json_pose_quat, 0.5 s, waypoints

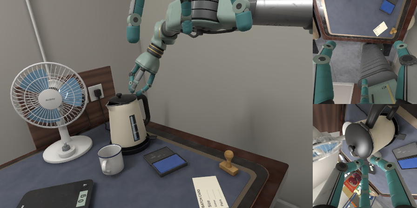R 666 -468 262, 58 13 -80, -72 54 -43, 14, tips 0 -11 147, 18 13 151, -9 6 147. L 446 -72 463, 0 0 -100, 0 -100 0, 142, tips 0 82 147, 71 -41 147, -71 -41 147. Camera 439 252 462, 19 -92 -34, -98 -16 -11
{"right": {"position": [0.666, -0.468, 0.262], "rotation": [0.301, -0.469, 0.825, -0.091], "gripper": 0.014, "thumb": [0.000, -0.011, 0.147], "index": [0.018, 0.013, 0.151], "middle": [-0.009, 0.006, 0.147]}, "left": {"position": [0.446, -0.072, 0.463], "rotation": [0.001, 1.000, -0.002, -0.001], "gripper": 0.142, "thumb": [0.000, 0.082, 0.147], "index": [0.071, -0.041, 0.147], "middle": [-0.071, -0.041, 0.147]}}

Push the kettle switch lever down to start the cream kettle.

{"right": {"position": [0.608, -0.485, 0.182], "rotation": [0.300, -0.470, 0.825, -0.089], "gripper": 0.005, "index": [0.009, 0.005, 0.147]}, "left": {"position": [0.446, -0.071, 0.462], "rotation": [0.001, 1.000, 0.000, -0.001]}}
